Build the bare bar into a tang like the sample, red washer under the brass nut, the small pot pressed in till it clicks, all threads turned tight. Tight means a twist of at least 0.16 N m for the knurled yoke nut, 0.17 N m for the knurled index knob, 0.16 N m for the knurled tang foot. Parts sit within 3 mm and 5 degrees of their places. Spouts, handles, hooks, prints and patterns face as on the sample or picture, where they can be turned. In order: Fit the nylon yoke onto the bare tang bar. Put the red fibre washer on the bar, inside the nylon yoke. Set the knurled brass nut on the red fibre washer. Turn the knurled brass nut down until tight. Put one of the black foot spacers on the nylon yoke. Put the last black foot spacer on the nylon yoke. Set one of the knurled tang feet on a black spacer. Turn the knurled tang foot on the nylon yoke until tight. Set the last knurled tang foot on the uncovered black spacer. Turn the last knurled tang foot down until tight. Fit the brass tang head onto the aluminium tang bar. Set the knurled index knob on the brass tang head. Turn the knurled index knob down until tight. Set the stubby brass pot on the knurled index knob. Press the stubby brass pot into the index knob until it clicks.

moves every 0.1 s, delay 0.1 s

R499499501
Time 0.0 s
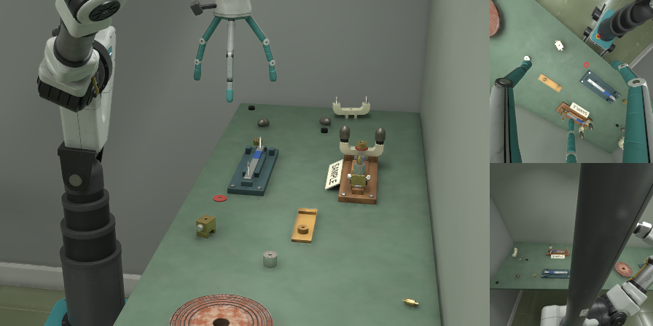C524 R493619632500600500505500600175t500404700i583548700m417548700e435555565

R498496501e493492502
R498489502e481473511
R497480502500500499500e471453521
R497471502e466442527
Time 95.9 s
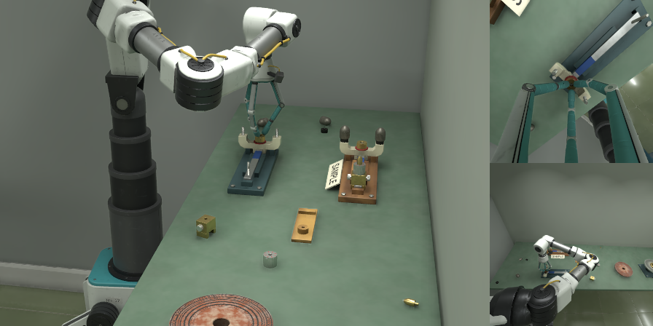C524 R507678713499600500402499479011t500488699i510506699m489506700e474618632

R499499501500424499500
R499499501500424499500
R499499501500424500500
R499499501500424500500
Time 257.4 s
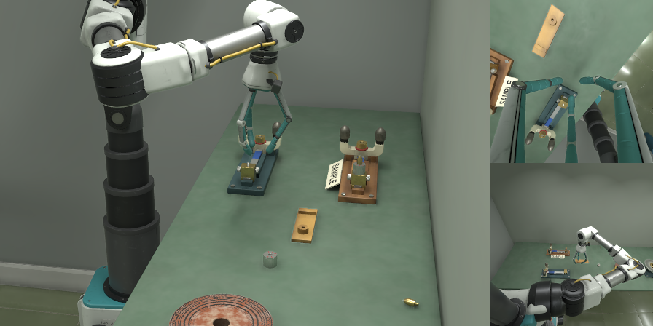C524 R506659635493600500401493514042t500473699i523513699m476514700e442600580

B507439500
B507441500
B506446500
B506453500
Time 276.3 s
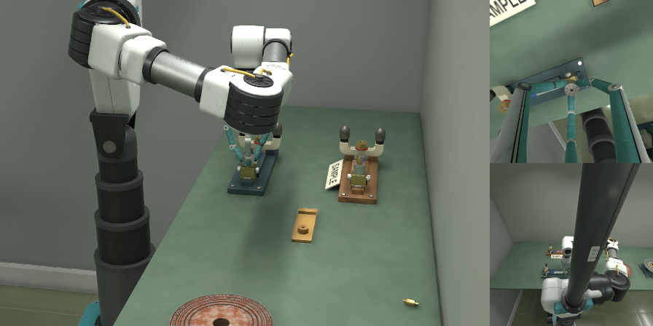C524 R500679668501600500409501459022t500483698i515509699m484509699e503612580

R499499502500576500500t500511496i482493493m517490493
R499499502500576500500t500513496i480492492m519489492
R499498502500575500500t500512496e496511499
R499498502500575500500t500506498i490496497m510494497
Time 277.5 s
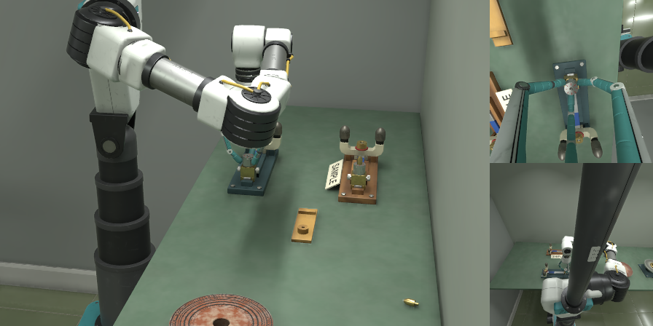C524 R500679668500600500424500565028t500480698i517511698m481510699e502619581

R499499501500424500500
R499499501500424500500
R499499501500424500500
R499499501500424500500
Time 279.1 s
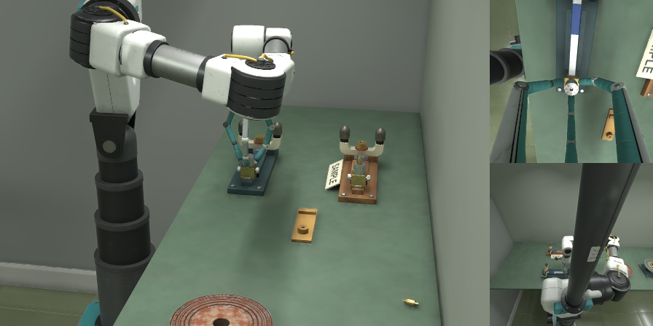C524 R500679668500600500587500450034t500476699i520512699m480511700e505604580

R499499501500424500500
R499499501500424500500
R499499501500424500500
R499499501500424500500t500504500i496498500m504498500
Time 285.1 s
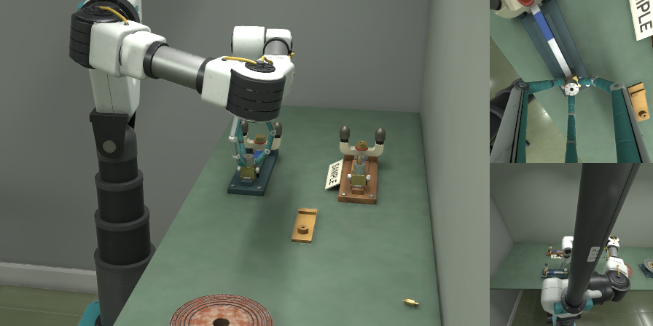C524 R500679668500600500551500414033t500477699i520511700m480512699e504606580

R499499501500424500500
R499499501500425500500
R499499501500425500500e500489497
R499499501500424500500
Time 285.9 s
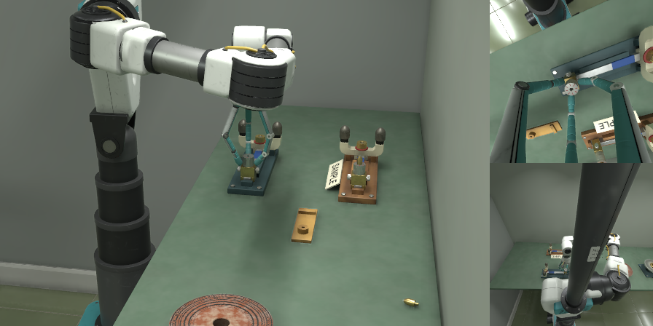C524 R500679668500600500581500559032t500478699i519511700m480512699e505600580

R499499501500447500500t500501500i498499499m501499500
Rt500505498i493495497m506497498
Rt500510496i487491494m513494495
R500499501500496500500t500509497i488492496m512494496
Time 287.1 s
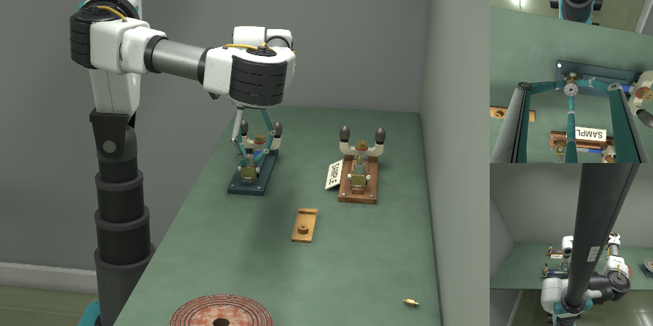C524 R500679668500600500567500574022t500483698i515509699m484509699e505600580

R499499501499576500500
R499499501500576500500i485493495
R499498501500576500500
R498498501500576500500
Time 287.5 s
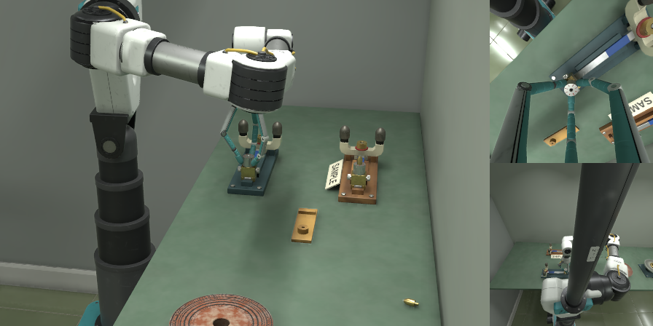C524 R500679668500600500599500510022t500483698i515509699m484509699e505602580

R498499501500576500500e497507496
R499499501500576500500i485493495
R499499501500576500500
R499499501500576500500m513492496
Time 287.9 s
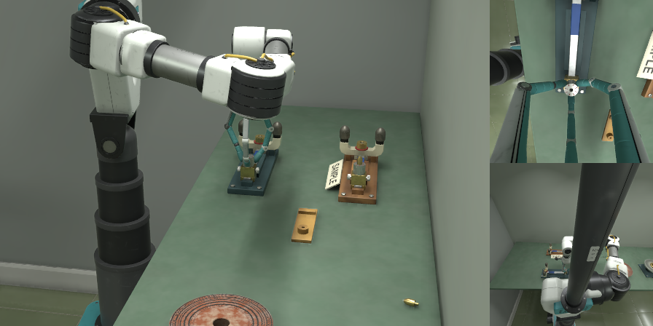C524 R500679668500600501575500433022t500483698i514509699m484509699e504605579

R498498501500576500500i485493495
R498498501500576500500
R498499501500576500500e497509498
R499499501500576500500t500509497i484493494m514492494
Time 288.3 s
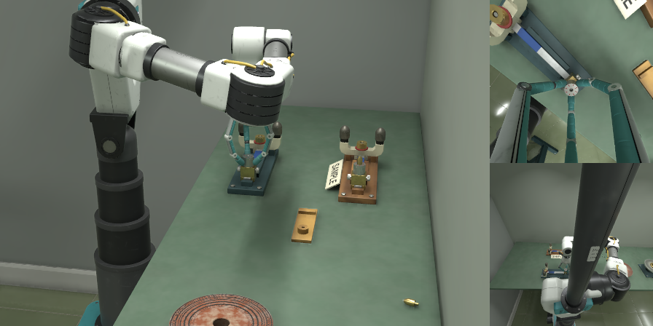C524 R500679668500600501501501400022t500483698i514509699m484509699e504608579

R499499502500576500500t500511497i482491493m516490494
R498499502500576500500t500513496i480490492m518489492
R498499502500576500500i479490492m519489492
R499499502500576500500e497509499
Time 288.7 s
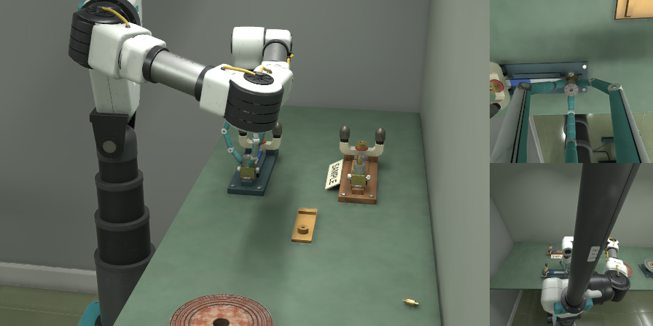C524 R500679668500600500426500432021t500483698i514509699m484508699e503612580

R499498502500576500500
R499498502500576500500
R499499502500576500500
R499499502500576500500
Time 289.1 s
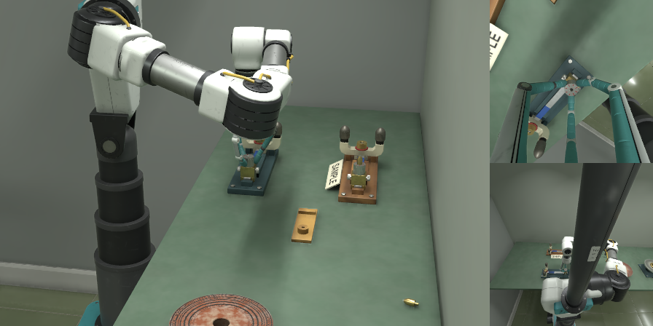C524 R500679668500600500400500509021t500483698i514509699m485508699e503615580

R499499502500576500500t500510497i484493494m514492495
R499499502500576500500t500503499i494498498m505497498
R500499502500568500500t500499500i501500500m499500500e496511499
R500499502500530500500t500499500i501501500m499501500
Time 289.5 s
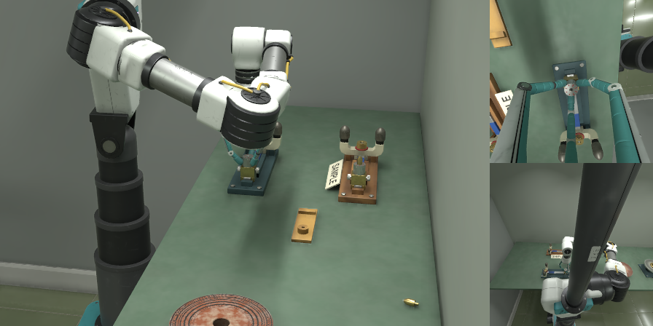C524 R500679668500600500448500585023t500482698i515509699m484509699e501621581

R500499501500485500500t500499500i501501500m498501500
R499499501500449500500t500498500i501502500m498501500
R499499501500432499500m498501500
R499499501500426499500
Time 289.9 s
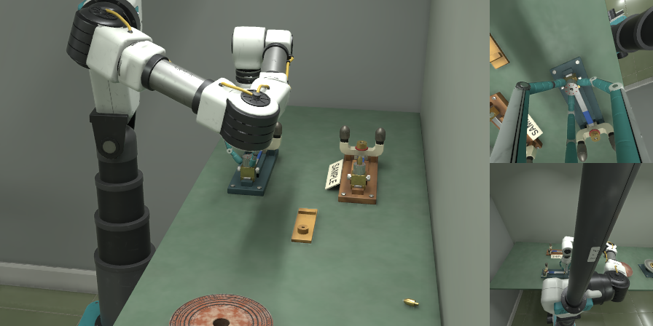C524 R500679668500600500439500579028t500480699i517511699m482510699e502619581

R499499501500425500500t500499500i502501500m499501500
R499499501500424500500t500498500m499501500e501485496
R499499501500424500500i502500500
R499499501500424500500t500499500i501500500
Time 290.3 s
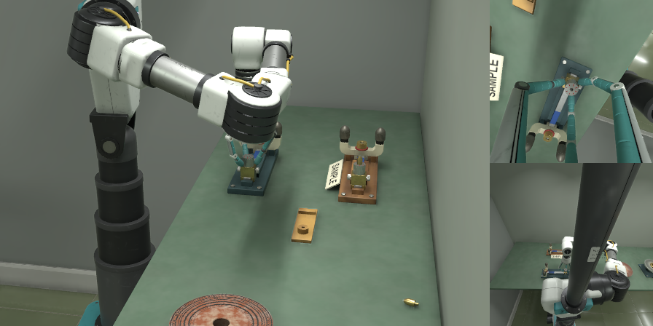C524 R500679668500600500400500509032t500478699i519512699m481511699e503614580

R499499501500424500500t500499501
R499499501500424500500
R499499501500424500500
R499499501500424499500m499500500e500487496
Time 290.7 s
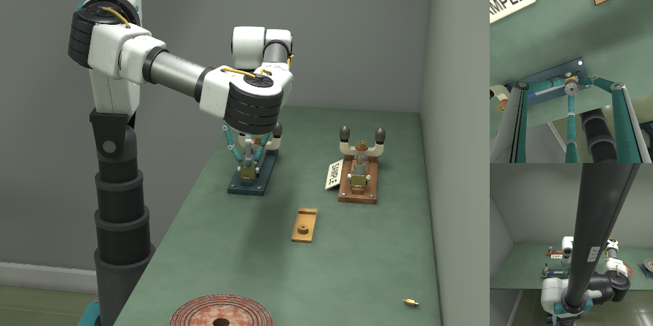C524 R500679668500600500420500440033t500477699i520512699m480511699e503612580

R499499501500424499500
R499499501500424500500
R499499501500424500500
R499499501500424500500
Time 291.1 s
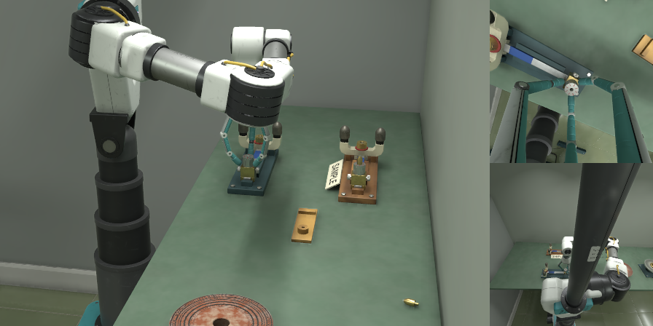C524 R500679668500600500491500400034t500477700i520512699m480511699e504608580

R499499501500424500500
R499499501500424500500
R499499501500424500500
R499499501500424500500e500489498
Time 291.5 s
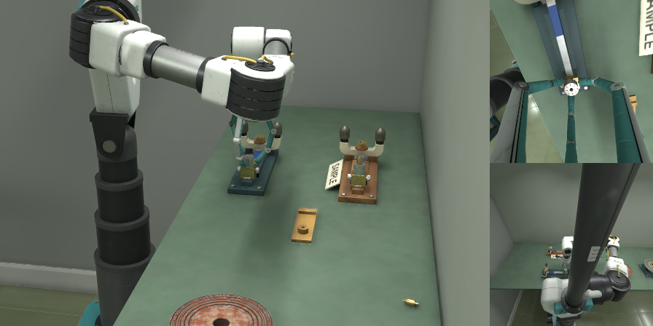C524 R500679668500600500568500426034t500477700i520512699m480511699e504605580

R499499501500425500500
R500499501500425500500
R499499501500424500500
R499499501500424500500
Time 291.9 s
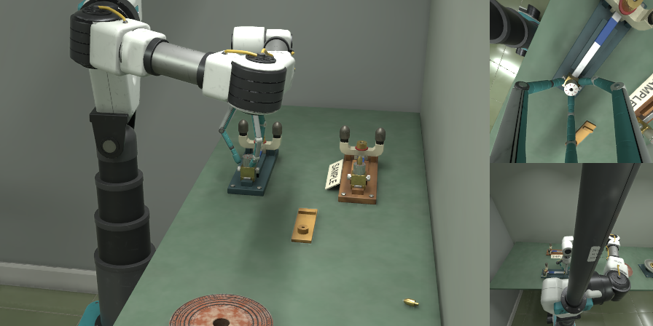C524 R500679668500600500600500500034t500477700i520512699m480511699e505602580

R499499501500424500500t500503500i498499500m502500500
R499499502500424500500t500505500i496498500m504498500
R499499501500428500500t500505500i496498500e500491499
R499499501500447500500t500504500i497498500m503498500
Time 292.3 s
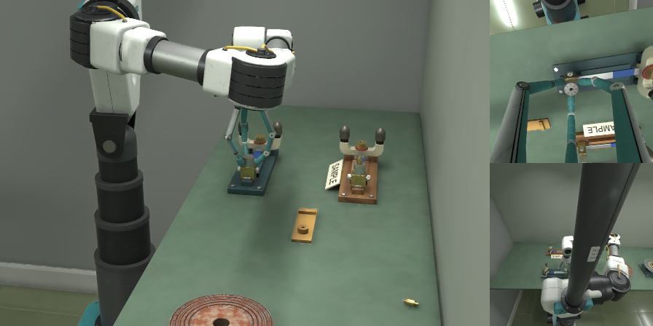C524 R500679668500600500567500574029t500479700i518511699m481511699e505600580

Rt500503499i497498499m503498499
Rt500509497i490493496m510495497
R499499501500496499500t500514495i483489493m516491494
Rm516491494
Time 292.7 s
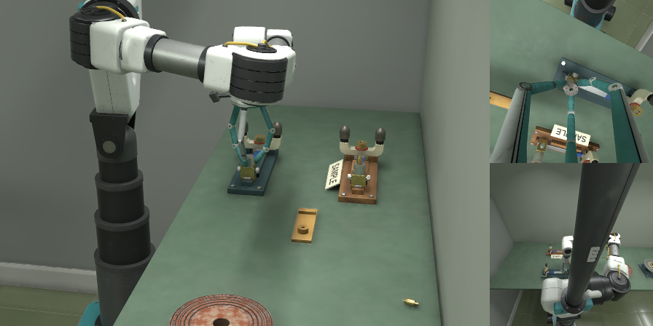C524 R500679668499600500527500596023t500482699i515510699m484509699e505598580

Rm516491494
hold
R500499502499512500500
R500499502500532500500
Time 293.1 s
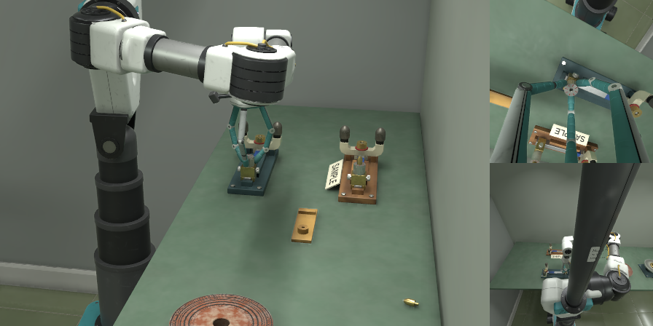C524 R500679668500600500526500597021t500483699i515509699m484509699e505598580

R500499502500551500500
R499499501500563500500
R499499501500568500500t500515495i481491493m517490493
R499499501500570500500
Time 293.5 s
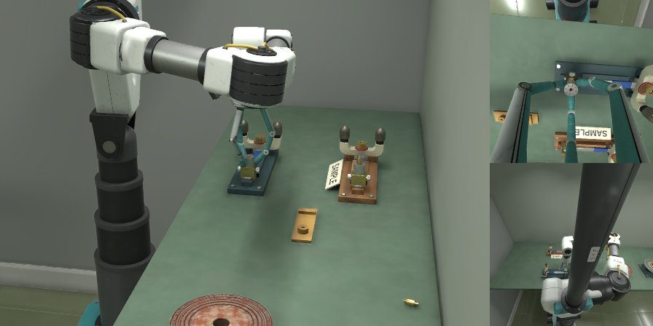C524 R500680668500600500565500576021t500483699i515508699m485509699e505600580

R499499501500570500500t500514495e497505496
R499499501500570500500
R499499501500570500500
R499499501500570500500
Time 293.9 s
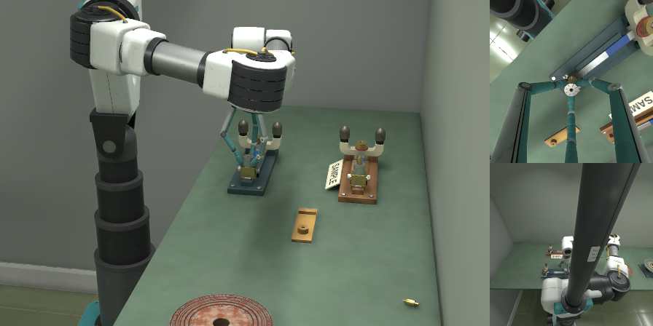C524 R500680668500600500599500510021t500484698i515509699m485509699e505602580

R499499501500570500500
R499499501500570500500t500511496i484492494m514490494
R499499501500570500500t500511497
R499499501500570500500m515490494e498505497
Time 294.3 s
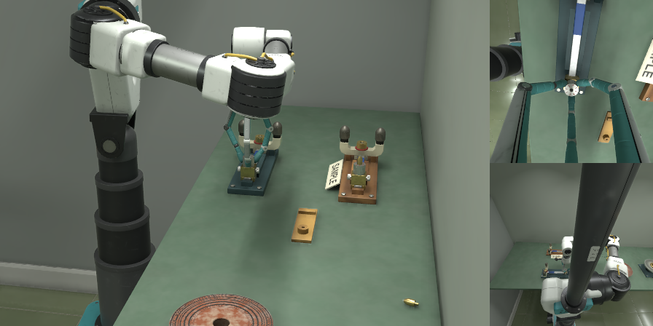C524 R500680668500600500579500438021t500484698i515509699m485509699e504605580

R498499501500570500500
R498499501500570500500
R498499501500565500500
R499499501500555500500t500513496i482491493m517489493
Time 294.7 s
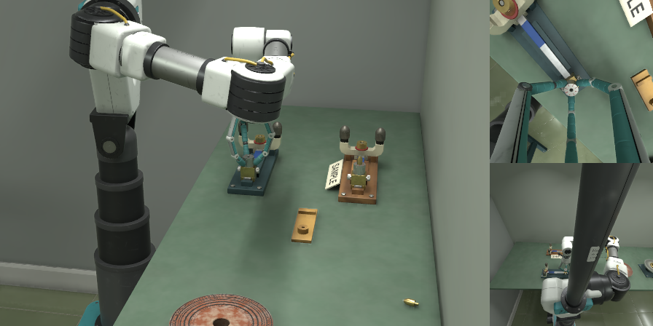C524 R500680668500600500514500401021t500483699i515509699m485509699e504607580

R499499501500545500500t500514495i480490492m518488492
R499499501500539500500
R499499501500536500500
R498498501500536500500
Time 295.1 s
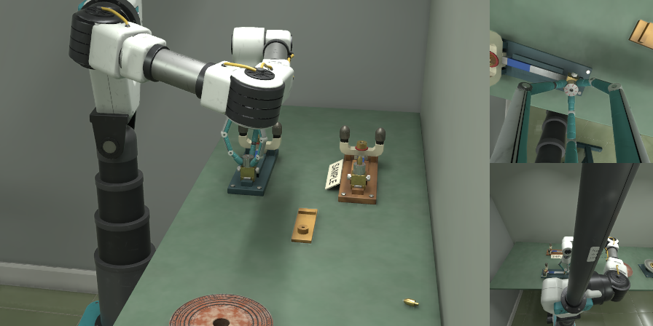C524 R500680668500600500454500411021t500484698i515509698m485509699e504610580

R498498502500536500500
R498498502500536500500
R499498502500536500500
R499499502500535500500
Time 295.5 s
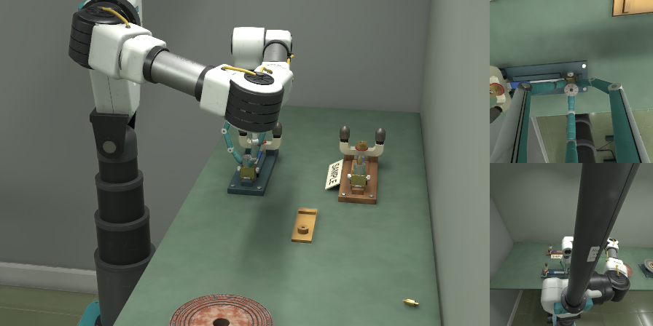C524 R500680668500600500424500435021t500484699i515509699m485509699e503612580

R499499502500535500500
R499498502500535500500
R499498502500536500500
R499498502500536500500e498503498
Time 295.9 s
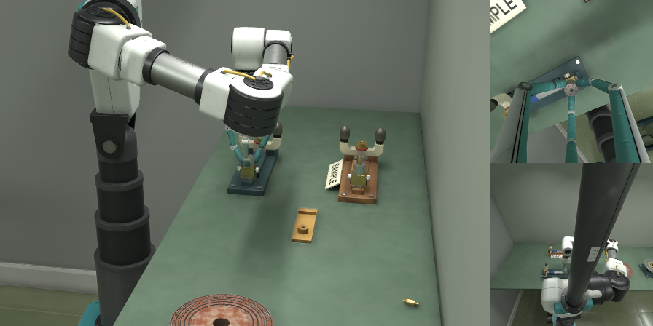C524 R500680668500600500406500465021t500484698i515508699m485509698e503613580

R499498502500536500500i479492492
R499498501500536500500
R499498501500536500500m515486493
R499498501500536500500
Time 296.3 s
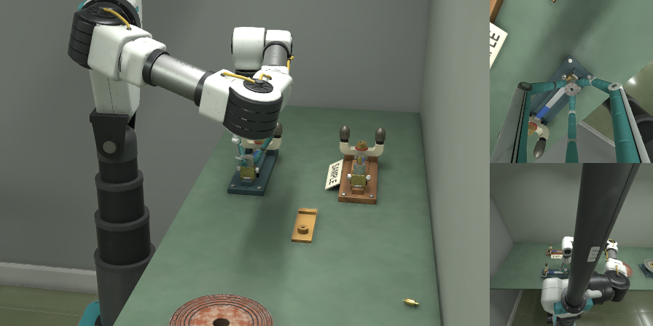C524 R500680668500600500400500503021t500484699i515508699m487510698e503615580

R499498501500536499500
R499498501500536499500i477494492m514484493
R499498501500532500500
R499498501500525500500i476495492m512482493
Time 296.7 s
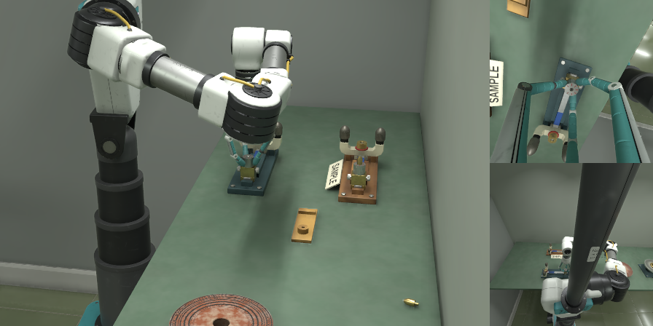C524 R500680668500600500409500541021t500484698i516507699m488511698e502617580

R499499501500500500500
Ri475497492m510480493
hold
Ri475498492m510480493
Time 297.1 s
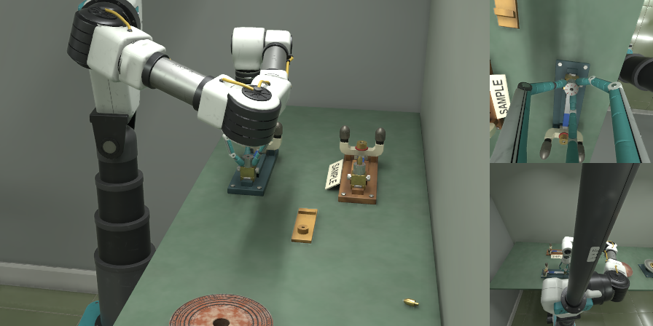C524 R500680668500600500414500552021t500483699i516507699m488511698e502618580

hold
hold
R499499501500504500500t501517494i471495489m515477490
R499499501500509500500t501518494i470495489m516476490
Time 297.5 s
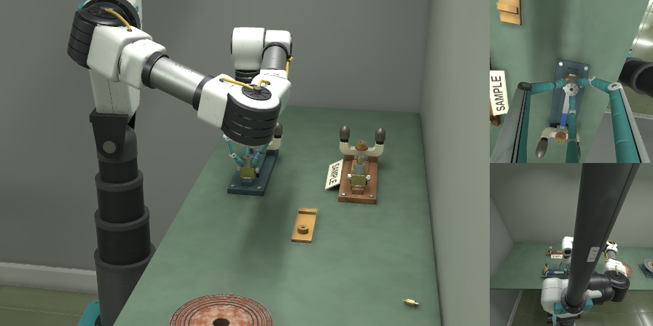C524 R500680668500600500413500549021t500483699i516508699m487510698e502618580

R499499501500514500500t501518494
R499499501500517500500t501518494m515475490
R499499501500518500500t501518494
R499499501500518500500
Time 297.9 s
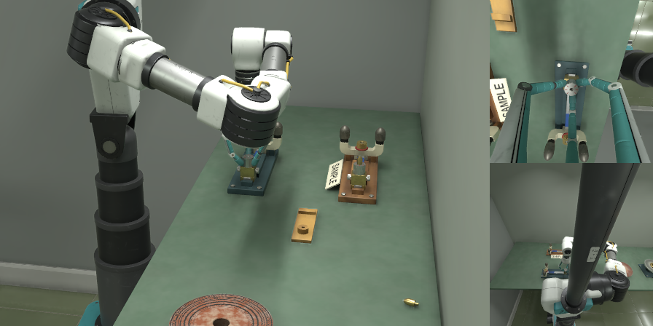C524 R500680668500600500420500560020t500483699i516507698m487510698e502618580

R499499501500515500500t501518494i470497489m514474490
hold
Rt501517494i470498489m512473490
hold
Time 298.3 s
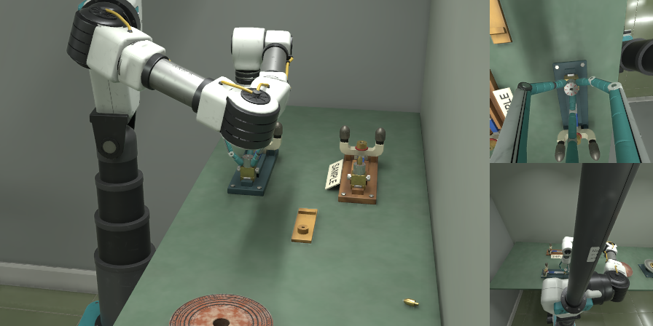C524 R500680668500600500429500571021t500483699i516507698m487511698e501619580

hold
Rt501513496i478498493m511482493
Rt500504499i493500499m503494499
Rt500499500i500501500m499500500
Rt500499500i500501500m498500500
R499499501t500498500i501502500m497500500
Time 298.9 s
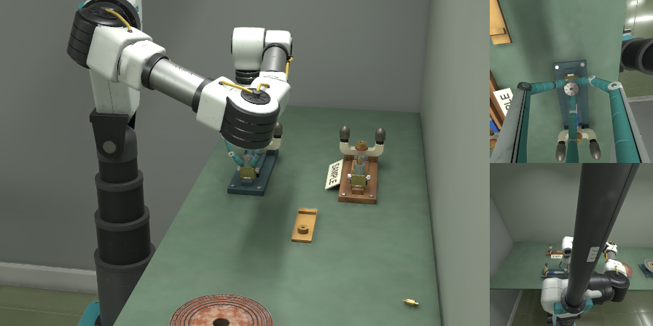C524 R500680668500600500430500571023t500482699i517507699m488512698e501619580

Rt500498500i501502500m497500500
Rt500495500i504503500m494501500
Rt500495500i504503500m494501500
Ri503503501m495501501
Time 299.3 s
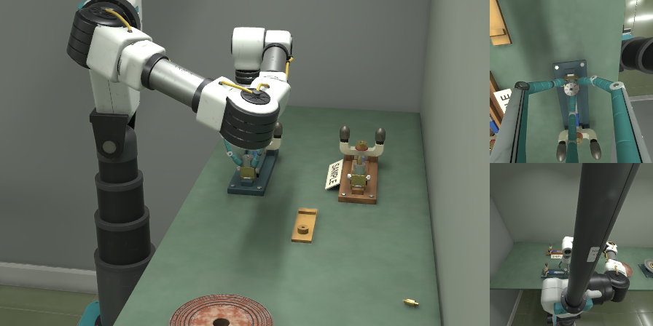C524 R500680668500600500430500572032t500477699i520510699m482513698e501619580

Rt500498501m497500501
hold
Ri500501500
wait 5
R499500501
hold
hold
hold
R499494501
R499488501
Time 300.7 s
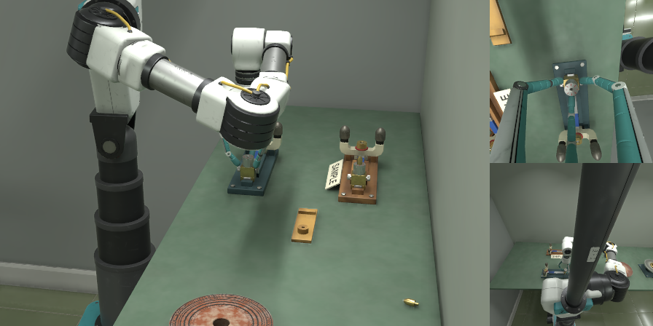C524 R500680668500600501430500572039t500474700i522513700m478513699e501620580

R501478499499498499500
R503472495499494499500t500504500i497498500m502498500e503475493
R509474483499484499500t500505500i495497500m504497500e495472480
R516481470500473500500i496498500
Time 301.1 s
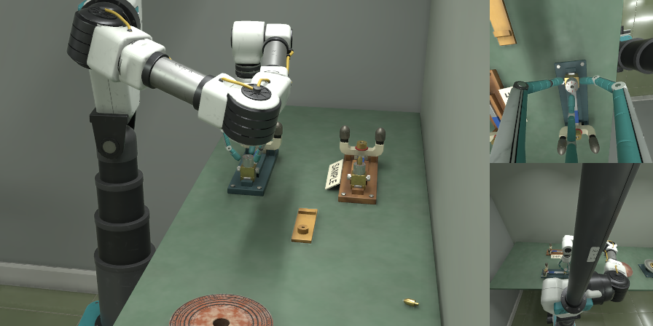C524 R501675667501600500429500570037t500475700i522512700m478513699e502616580

R524491457500462500500t500506498i493496498m507496498
R529498448500455500500t500501500i499500500m501499500
R532503443499451499500
R533505442499448499500
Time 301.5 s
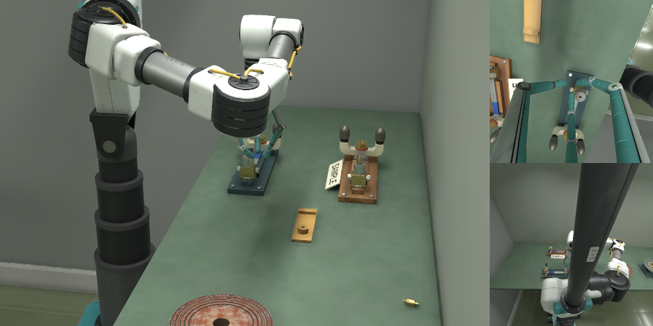C524 R507671656501600500409500542023t500482699i515509699m484509698e496609569

R533506442499447499500t500499500
R533507441499447499500i501500500
R533507441499447498500
R533507441498447498500
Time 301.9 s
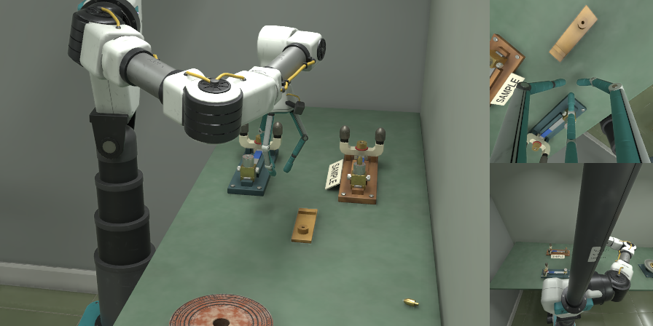C524 R518673637501600501401501486027t500480700i517510700m483510699e484607555

R533506441498447498500
R533506441498447499500
R534506441498447499500e477491484
R534507441498447499500
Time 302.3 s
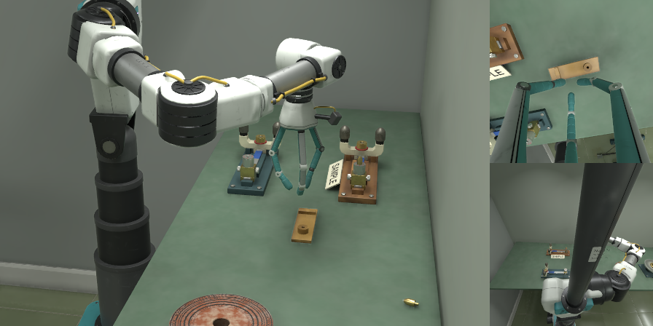C524 R530675618502600500425502434028t500479700i518510700m483510699e474605548

R534506441498447498500
R533506442498447499500
R533506441498447499500
R533506442498447499500
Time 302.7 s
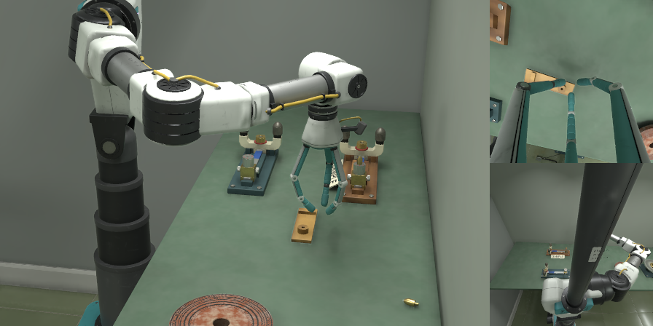C524 R541678599503600500473501404028t500479700i518510700m483510699e469603544

R533507442498447499500
R533506441497447498500
R533506441497447498500
R533506441497448498500
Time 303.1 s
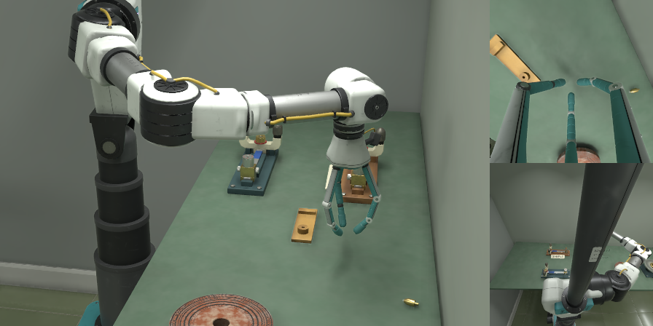C524 R552680580503600500530500405028t500479700i518510700m483510699e469603544

R533506442497450499500
R533506442497453499500
R533506442497463499500
R531507445498474499500
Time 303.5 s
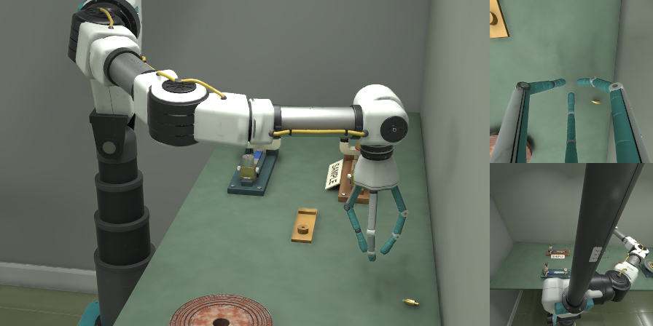C524 R564683561504600500576497435028t500479700i518510700m483510699e473604546

R526509453498485499500
R520511464
R512511478
R505510489
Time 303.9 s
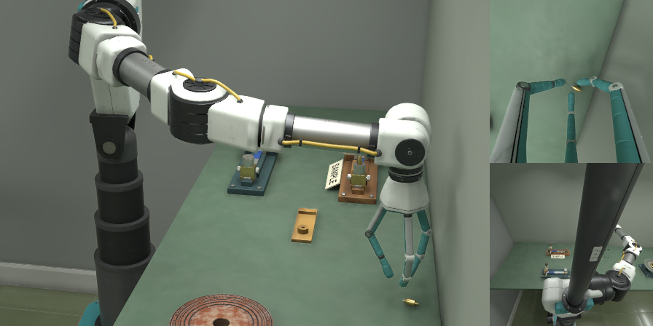C524 R573686545504600500589496454028t500479700i518510700m483510699e481605552

hold
hold
hold
R499499501
